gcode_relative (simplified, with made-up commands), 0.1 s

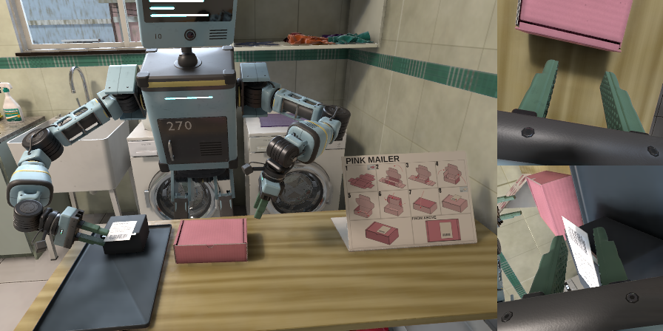R 493 -253 869, 0 91 -42, 0 -42 -91, 28. L 460 216 914, -5 -34 -94, -100 5 3, 44. Base. Camera 1302 138 1440, -91 6 -40, 7 100 -2

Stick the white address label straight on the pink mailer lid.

T1 G91 G1 X0.3 Y2.0 Z-0.9
